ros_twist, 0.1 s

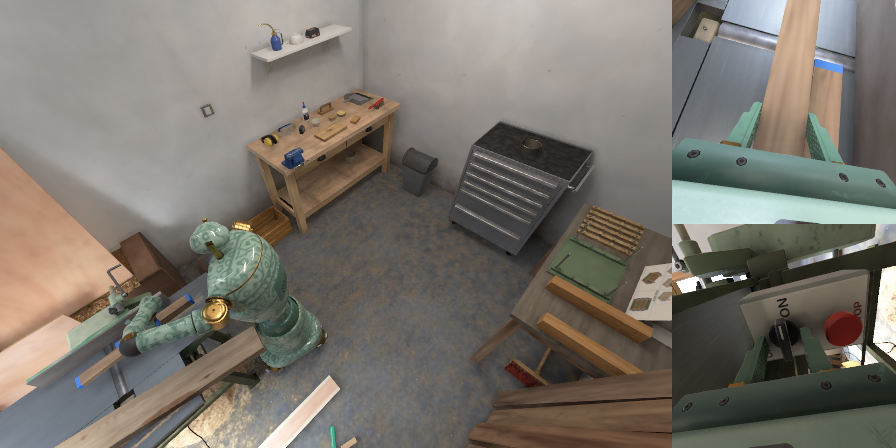R 427 -77 630, 72 69 0, 0 0 -100, 42. L 592 242 891, 49 48 -73, 70 -71 0, 55. Base. Camera -526 711 2236, 7 -65 -75, -100 -1 -8

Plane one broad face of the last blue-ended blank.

right_twist: {linear: {x: 0.000, y: 0.000, z: 0.000}, angular: {x: 0.00, y: 0.00, z: 0.00}}
right_gripper: {position: 0.042}
left_twist: {linear: {x: -0.100, y: -0.208, z: -0.007}, angular: {x: 0.00, y: 0.00, z: 0.00}}
left_gripper: {position: 0.044}
cmd_vel: {linear: {x: 0.000, y: 0.000}, angular: {z: 0.00}}
